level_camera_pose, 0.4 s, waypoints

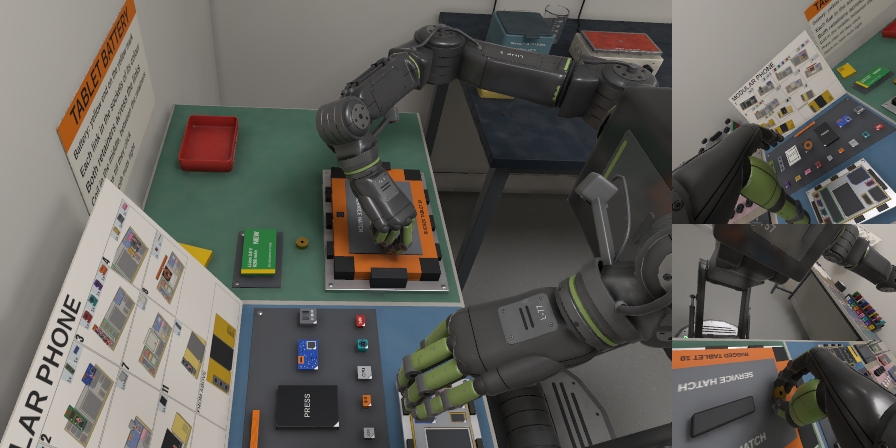R 130 667 600, 0 100 -1, 75 -1 -67, 12, tips 15 32 124, 24 59 126, 6 59 125, -10 43 56, -22 42 51. L 159 463 245, 0 100 0, 100 0 3, 96, tips 15 12 123, 21 -106 124, 4 -106 125, -13 -107 122, -28 -104 102. Base. Camera 710, 5 73 69, 100 -7 0
R533667400500600499575499433012t500500500i500500500m500500500r500500500l500500500 L540616311500600500600500503096t500500500i500500500m500500500r500500500l500500500 B500500500

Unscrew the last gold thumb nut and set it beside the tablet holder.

R533666400500600499597500522000t500519493i498488496m500493497
